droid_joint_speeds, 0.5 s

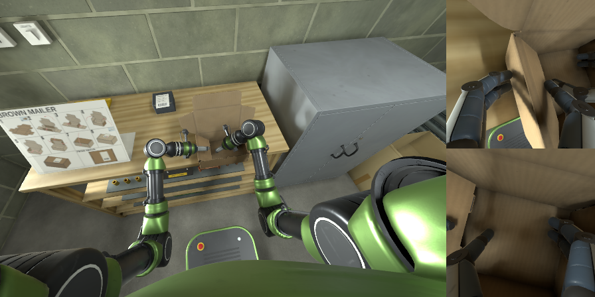R joints -4 7 115 44 -105 83, 543 -106 22, 42 10 -90, 33 -94 5, 90, tips 0 -54 145, 12 53 147, -12 53 146. L joints -5 4 114 60 -90 82, 545 36 41, 48 -39 -78, -34 -91 25, 52, tips 0 48 145, 12 -21 147, -12 -21 147. Torso joints 521. Base. Head -10 57. Camera 99 -12 694, 54 -9 -84, -17 -99 0

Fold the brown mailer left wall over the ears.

[0.00, 0.00, 0.00, 0.00, 0.00, 0.00, 0.40, 0.000, 0.000, 0.000, 0.000, 0.000, 0.000, 0.000, 0.000, 0.000, -0.18, 0.00, 0.11, -0.46, 0.07, 0.43, 0.67, 0.000, 0.000, 0.000, 0.000, 0.014, 0.000, 0.000, 0.014, 0.000, 0.000, 0.000, 0.000, 0.000, 0.00, 0.00]
